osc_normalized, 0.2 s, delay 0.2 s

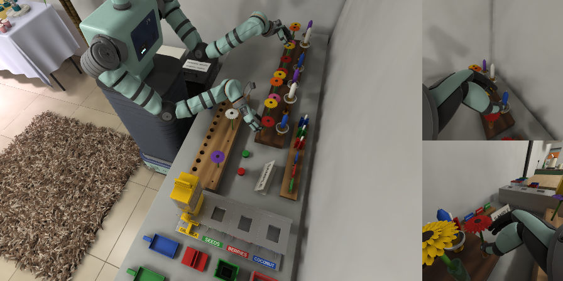R 641 -110 115, 69 19 -70, 26 -97 -1, 29, tips 13 19 104, 18 60 105, 4 60 105. L 660 284 258, 71 -6 -70, -7 -100 1, 29, tips 12 -19 105, 18 -60 106, 3 -60 105. Base. Camera 693 -711 898, -25 49 -84, 94 35 -7

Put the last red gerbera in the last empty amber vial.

[-0.004, -0.003, 0.002, 0.000, 0.000, 0.000, 0.27, 0.000, 0.000, 0.000, 0.000, 0.000, 0.000, 0.000, 0.000, 0.000, -0.002, -0.002, 0.002, 0.000, 0.000, 0.000, 0.29, 0.000, 0.000, 0.000, 0.000, 0.000, 0.000, 0.000, 0.000, 0.000, 0.000, 0.000, 0.000]
